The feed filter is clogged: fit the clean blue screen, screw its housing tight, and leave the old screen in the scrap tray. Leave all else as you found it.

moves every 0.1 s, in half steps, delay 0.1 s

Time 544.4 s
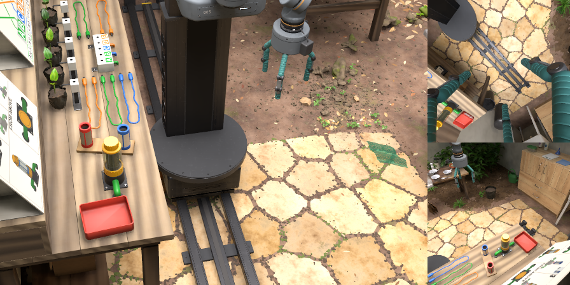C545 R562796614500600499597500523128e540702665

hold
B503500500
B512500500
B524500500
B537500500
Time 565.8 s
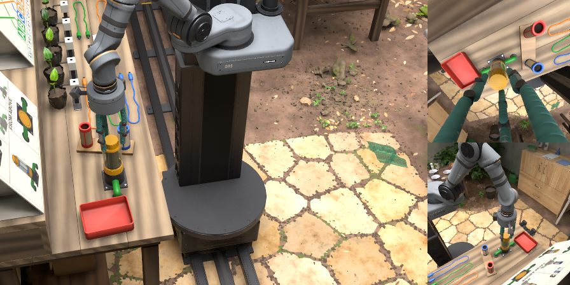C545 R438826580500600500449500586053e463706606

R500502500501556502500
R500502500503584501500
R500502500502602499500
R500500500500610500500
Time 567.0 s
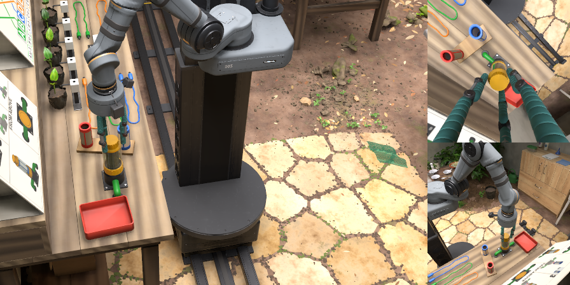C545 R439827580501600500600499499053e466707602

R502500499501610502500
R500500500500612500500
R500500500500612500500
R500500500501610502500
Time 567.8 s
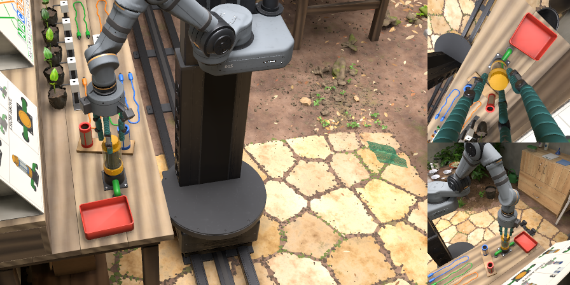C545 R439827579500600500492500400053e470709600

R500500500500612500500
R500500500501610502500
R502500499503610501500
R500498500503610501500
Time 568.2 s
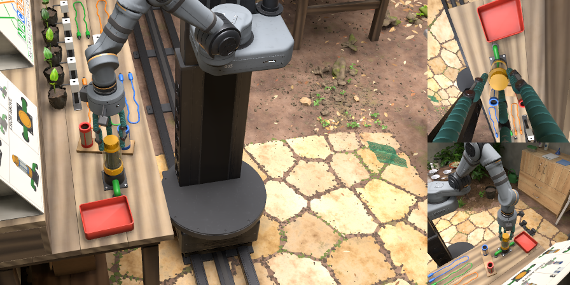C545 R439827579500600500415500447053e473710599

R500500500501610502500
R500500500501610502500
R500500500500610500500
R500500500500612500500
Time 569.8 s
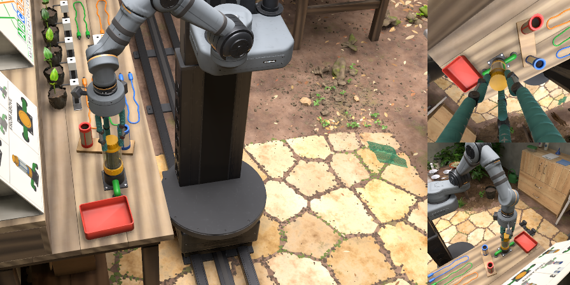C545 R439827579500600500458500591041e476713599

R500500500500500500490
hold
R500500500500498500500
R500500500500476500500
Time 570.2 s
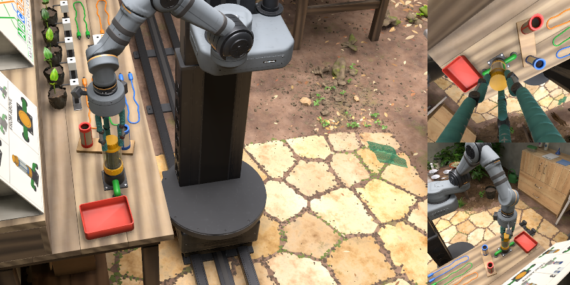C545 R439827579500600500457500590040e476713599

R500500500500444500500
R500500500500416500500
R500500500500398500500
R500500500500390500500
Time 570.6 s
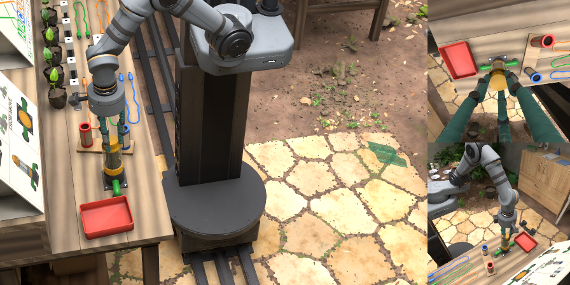C545 R439827579500600500421500562040e476713599

R500500500500388500500e487488501
R500500500499390498500
R500500500499390498500
R500500500499388498500
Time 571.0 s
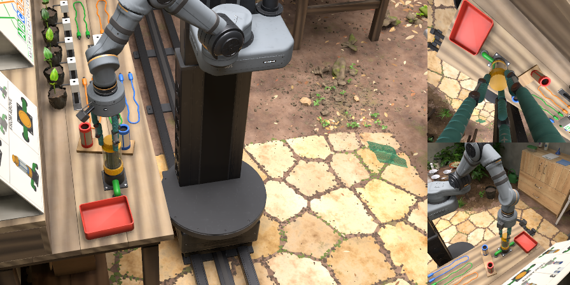C545 R439827579499600500403500474040e473711599

R500500500499390498500
R500500500499390498500
R502498499498390496500
R502498499498390496500
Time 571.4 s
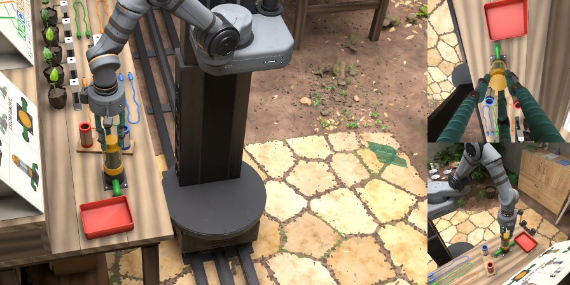C545 R439827579499600500453500411040e472709600

R502498499498388496500
R500498500500388496500
R500498500501390497500
R500498500501390497500
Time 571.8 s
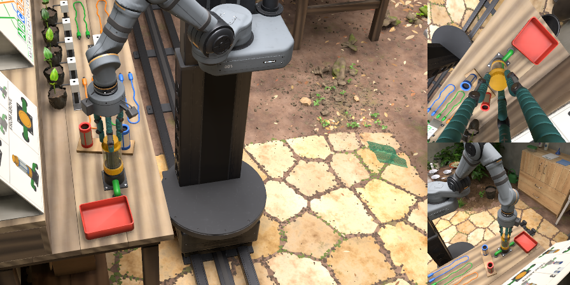C545 R439827579499600500534500406040e470708600

R500498500501388497500
R500498500501388497500
R501498502501390497500
R501498502501390497500
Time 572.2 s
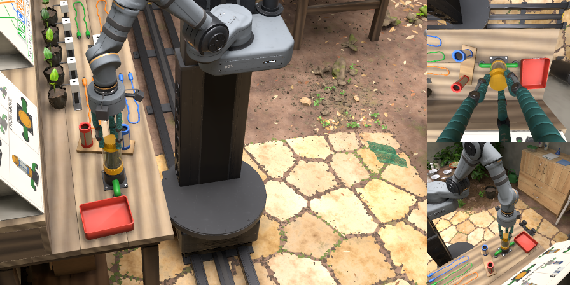C545 R439827579499600499588501452040e469708601

R501498502501390497500
R501498502501388497500
R501498502502388499500
R501498502502388499500
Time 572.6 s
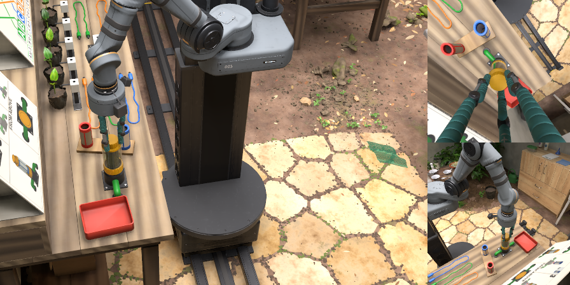C545 R439827579499600499595501532040e467707602

R501498502502390499500
R501498502502390499500
R500496500502390499500
R500496500502388499500
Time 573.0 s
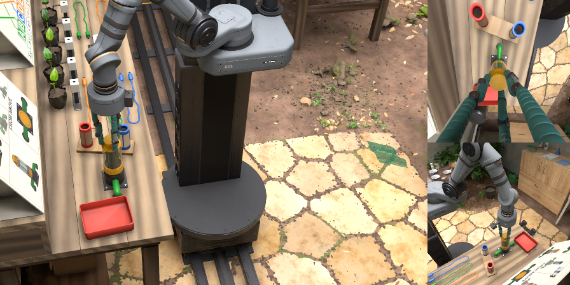C545 R439827579500600499541501591040e465706604

R500494500502388499500
R500494500502398499500
R500492500502412499500
R500492500500442500500
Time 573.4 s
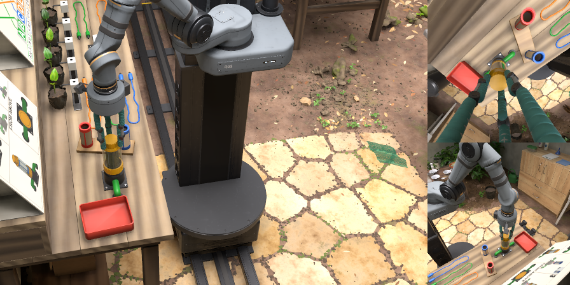C545 R439827579500600499465501594040e464706605

R501496502500474500500
hold
hold
R500482500500504500500
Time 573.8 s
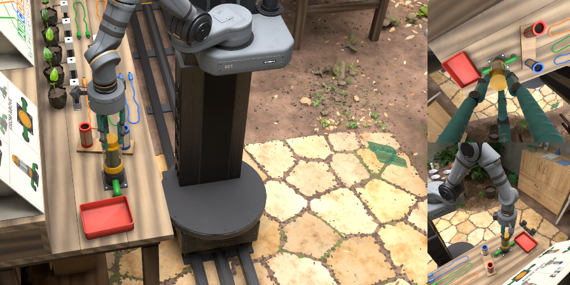C545 R439826579500600500448500585040e464706606

R500460500500508500500
R500436500500518500500
R500420500502528499500
R497410497502534499500
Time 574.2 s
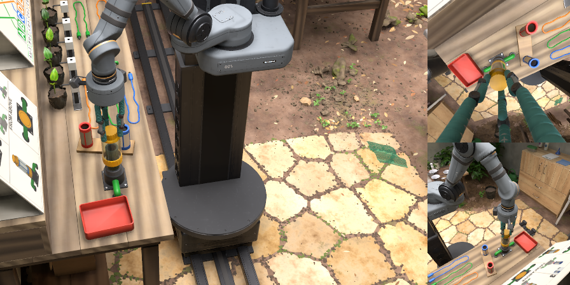C545 R439816579500600499457500590040e467703610

R489412496502538499500
R463436491500538500500
R433468485500538500500
R416500481502540499500
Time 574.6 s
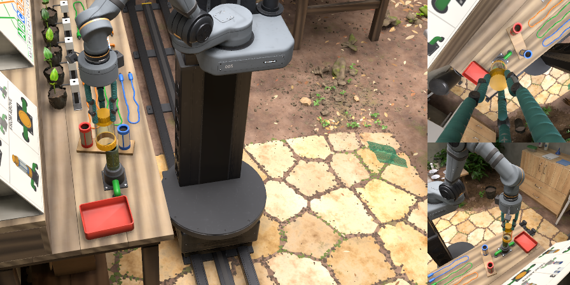C545 R434800578500600499482500598040e472699615

R414522481501538502500
R428548483499526503500
R444572489499516503500
R466594494
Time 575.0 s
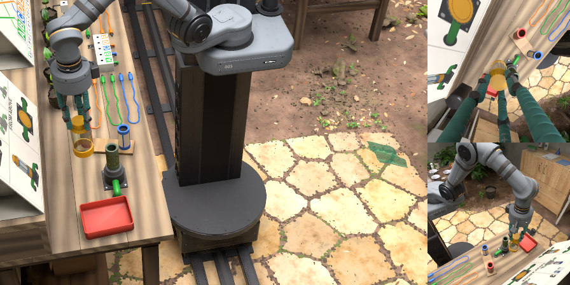C545 R418806574501600501505499600040e459707608

R485604496
R499604498
R502596499
R503576501
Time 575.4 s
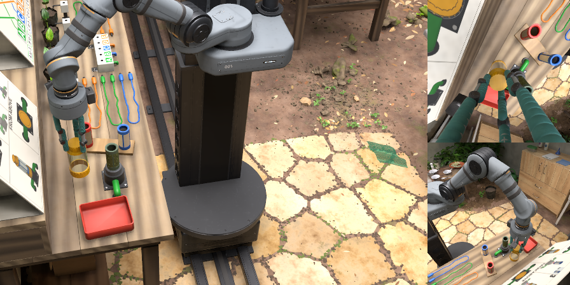C545 R414830573500600501508499600040e449720601

R503556501498500501500
R502536499
R501524502
R501512502
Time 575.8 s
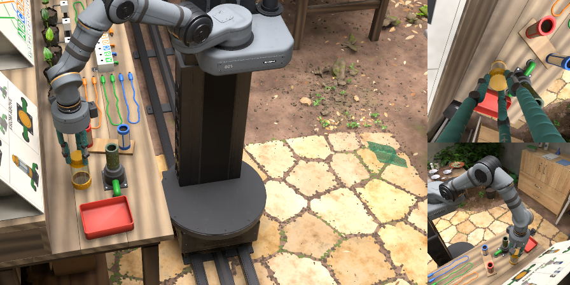C545 R414839573500600500508500600040e447724599

hold
R500500500
hold
R500500500500500500515
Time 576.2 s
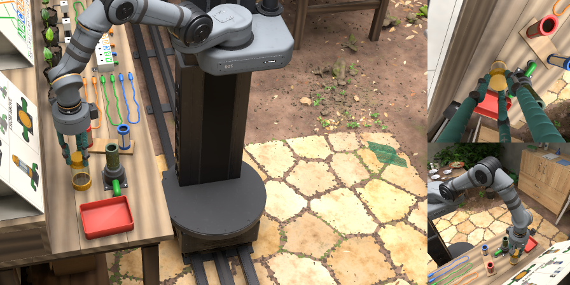C545 R414840574500600500508500600040e446724599

hold
hold
hold
hold
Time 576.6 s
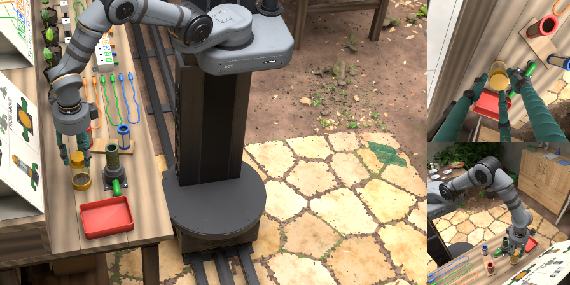C545 R414840574500600500508500600055e446724599

hold
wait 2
R500482500
R500460500
R507434501
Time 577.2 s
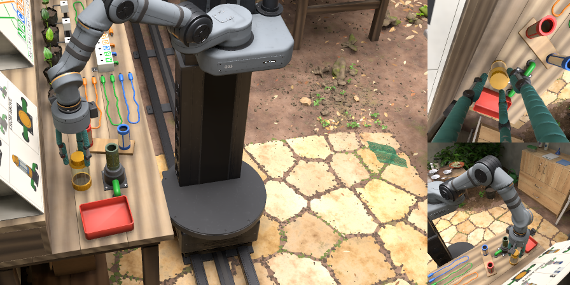C545 R414836574500600500508500600055e448722600

R520420504
R552436511
R584464519
R599488523
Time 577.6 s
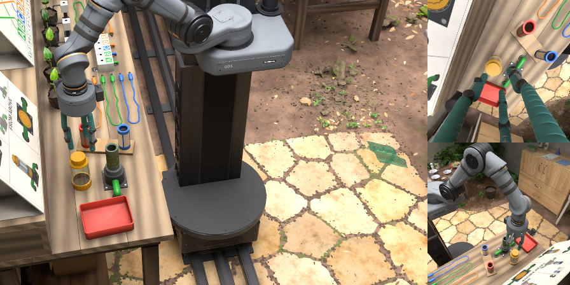C545 R425823576499600499508501600055e458710605

R593502521
R562520515
R529532506
R510526502
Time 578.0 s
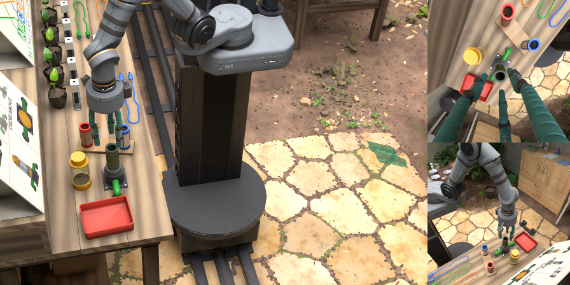C545 R438825579499600499508501600055e465706605

R503512501
hold
R500500500
hold
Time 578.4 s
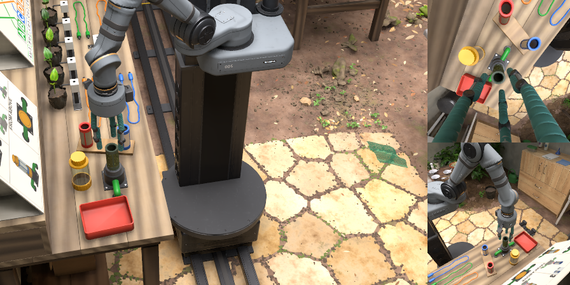C545 R439828580500600500508500600055e464707604

hold
R500512500
R500528500
R500542500
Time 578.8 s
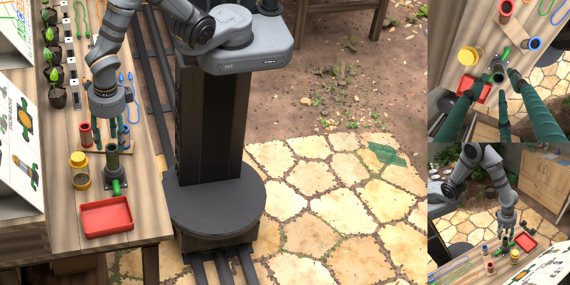C545 R439830579500600500508500600055e463708603

R500546500
R503538501
R501526502
R500512500
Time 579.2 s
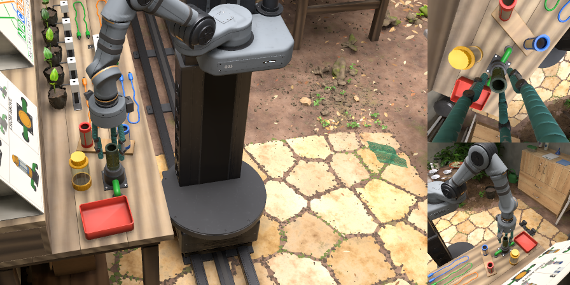C545 R439839579500600500507500600055e459713599

hold
hold
R500500500500500500460
R500500500500500500460
R500500500500500500460
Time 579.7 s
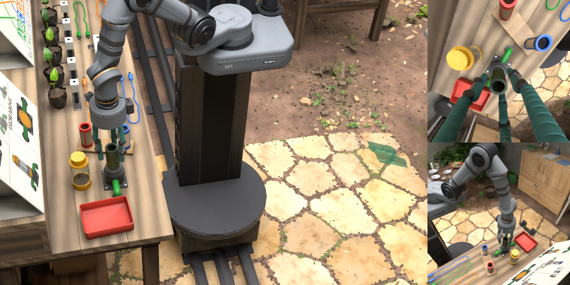C545 R439839579500600500508500600054e458714598

R500500500500500500460
R500500500500500500460
R500500500500500500464
hold
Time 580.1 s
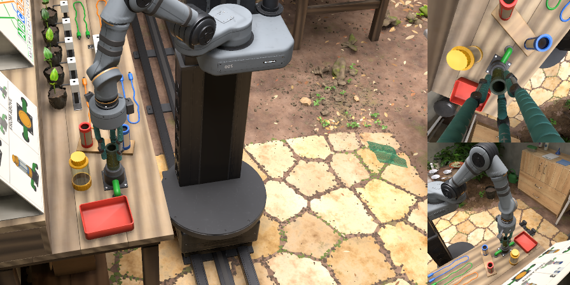C545 R439839579500600500508500600035e458714598

hold
hold
hold
hold
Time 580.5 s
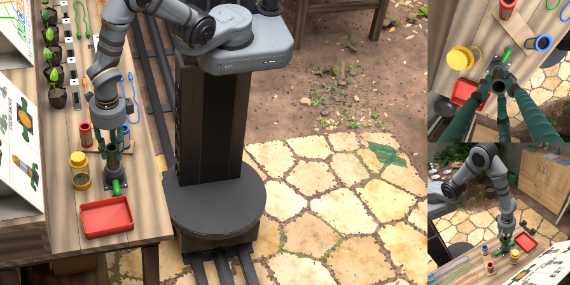C545 R439839579500600500508500600034e458714598

hold
R500482500
R499464498
R499444489
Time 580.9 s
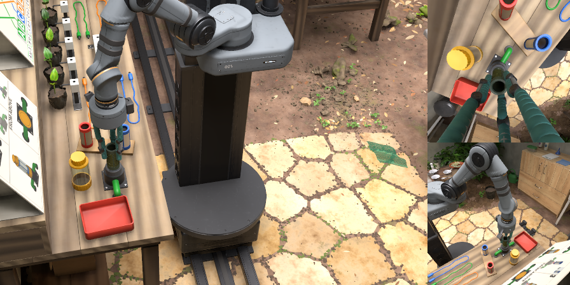C545 R439837579500600500508500600034e460712600

R500438471
R499458436
R497486409
R497502393
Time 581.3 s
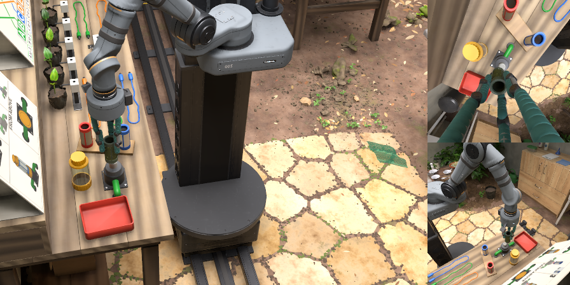C545 R439827570500600500508500600034e465711597

R497504393
R498508397
R498518402
R497542422
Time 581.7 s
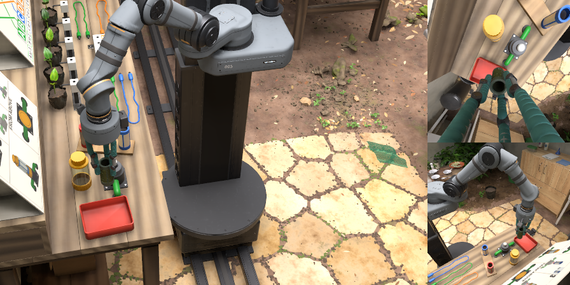C545 R438827551501600501508499600034e466718587

R498562448
R497562475
R498546492
R500526500498500501500
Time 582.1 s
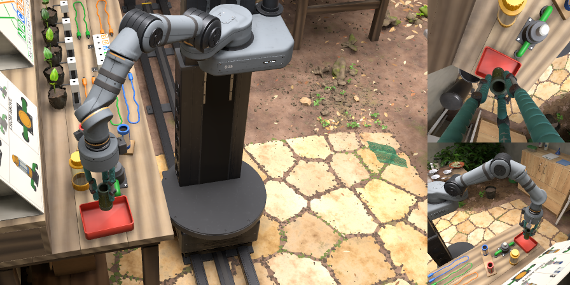C545 R438838538500600501507499600034e464730577

hold
R500502500
hold
hold
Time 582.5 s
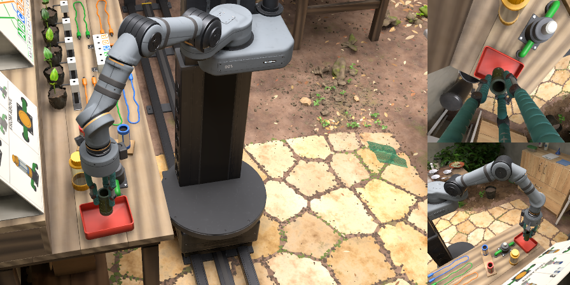C545 R438842538500600500508500600034e464732576

hold
R500518500
R501538502
R500548500
R500544500
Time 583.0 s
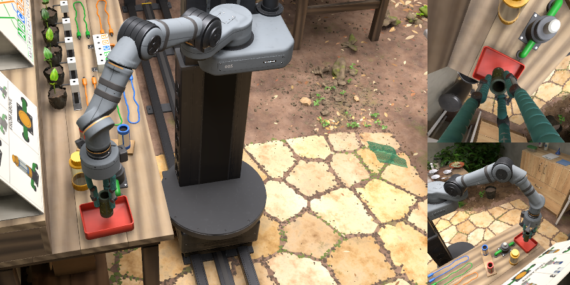C545 R438846538500600500507500600034e463735575

R500534500
R500524500
R500512500
hold
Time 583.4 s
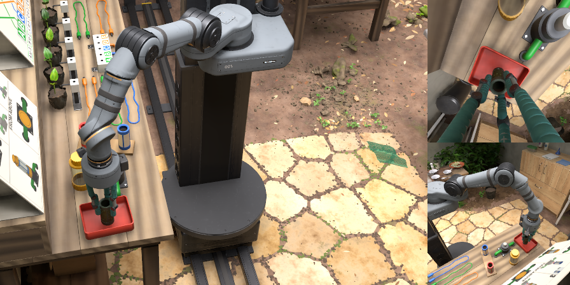C545 R438853538500600500507500600034e462740574

hold
R500502500500500500516
hold
hold
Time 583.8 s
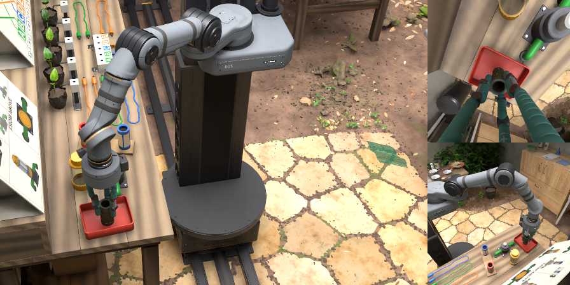C545 R438854538500600500507500600034e462740574

hold
hold
hold
hold
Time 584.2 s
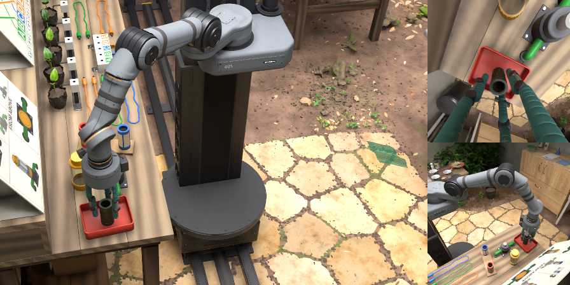C545 R438854538500600500507500600050e462740574

hold
R500482500
R500460500
R498434501
R499418507500500500506
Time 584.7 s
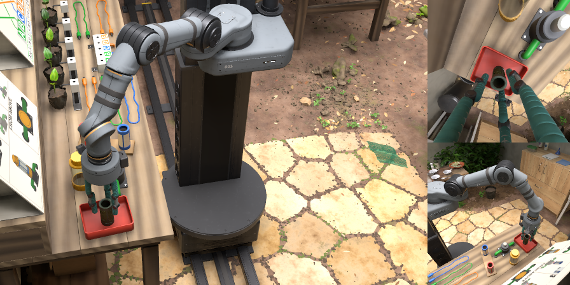C545 R438846538500600500507501600050e463735576

R503418530
R505430559502500499500
R505458586
R506486603
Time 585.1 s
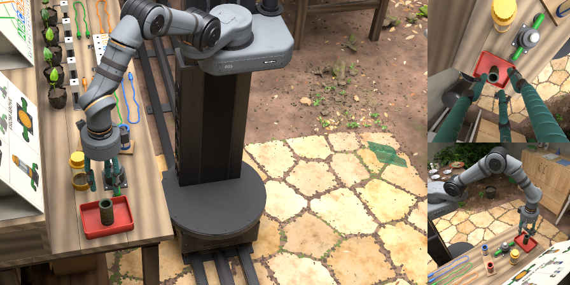C545 R439832549499600499507501600056e465720585

R509500609
R509500609
R509498609
R509498609
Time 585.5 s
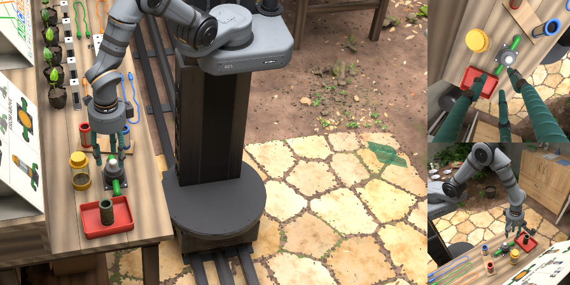C545 R440832570499600499507501600056e464712595

R509500609
R508500607
R508500607
R509500604
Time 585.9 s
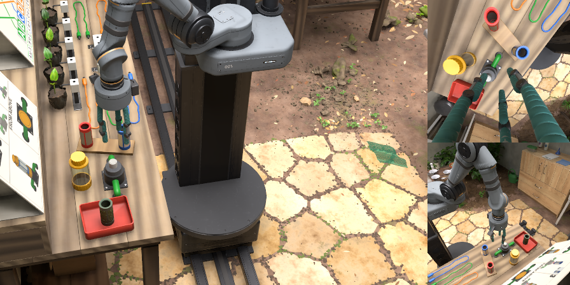C545 R442832596499600499507501600056e461705611

R507510591
R506522574
R505534548
R503540521
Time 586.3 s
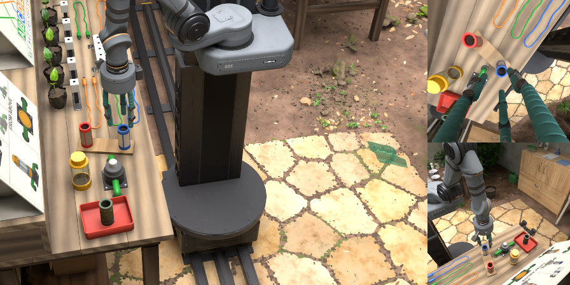C545 R443835611499600500507500600056e457704619

R502532504
R499514498
R497502499
hold
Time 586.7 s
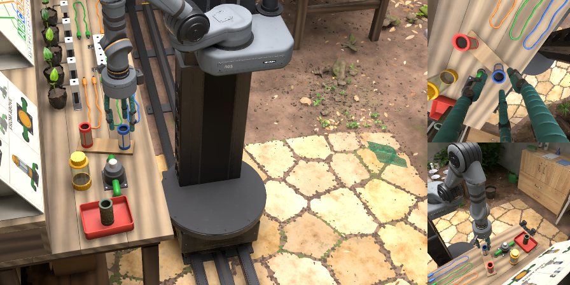C545 R443841613500600500507500600056e451709617

hold
R499500498
R498510501500500500500
R498520501e496520491
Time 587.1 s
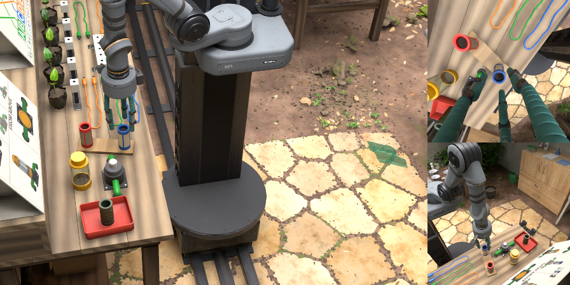C545 R443841613500600500507500600056e450710617

R500530500e506526489
R504538498
R502540499
R499532503
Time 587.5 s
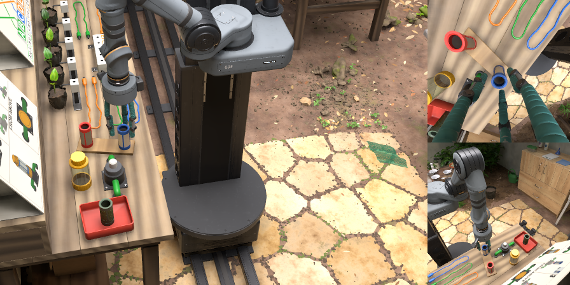C545 R443849613500600500507500600056e450718615

R498520501
R500510500
R499502498
R499500498500500500500
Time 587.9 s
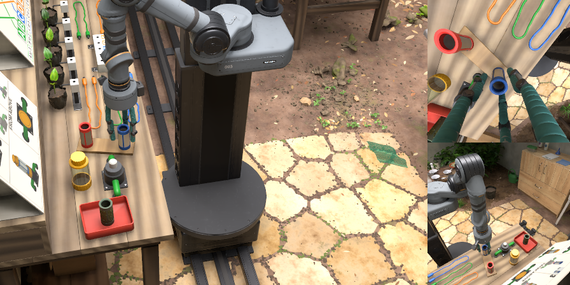C545 R443852613500600500507500600056e451721615

R497500499500500500460
R498500501500500500460
R501498502500500500460
R502498499500500500460
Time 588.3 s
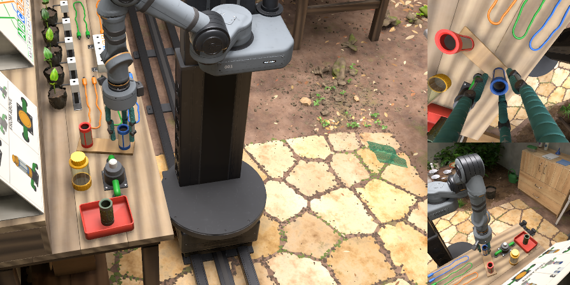C545 R443852613500600500507500600048e451721614

R500500500500500500460
R500502500500500500463
hold
hold
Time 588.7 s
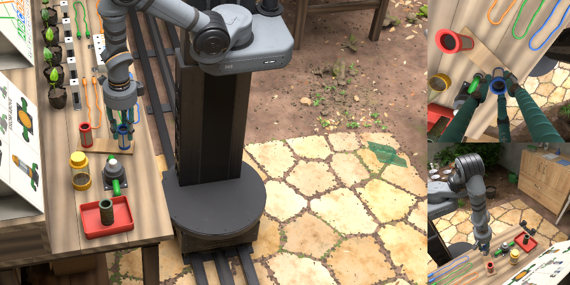C545 R443852613500600500507500600036e451720615

hold
hold
hold
hold
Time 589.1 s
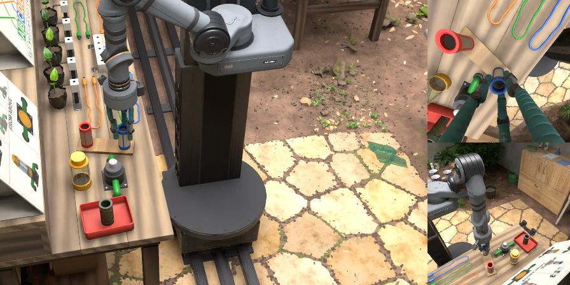C545 R443852613500600500507500600035e451720615

R500486500
R500470500
R497462499
R498464501
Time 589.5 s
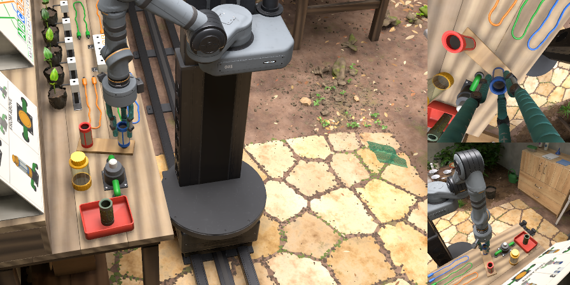C545 R442846613499600501507499600035e452715615

R499466503
R502466504
R502452495
R501434478
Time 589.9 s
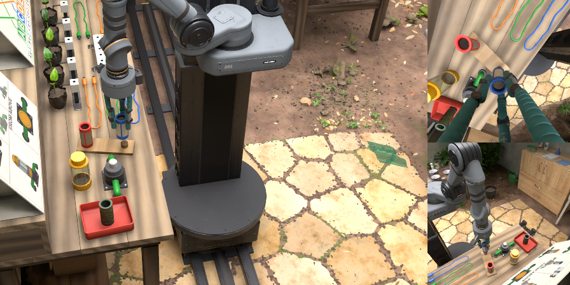C545 R442839613499600501508499600035e453709616

R498436448
R491452423
R488476408
R486494403
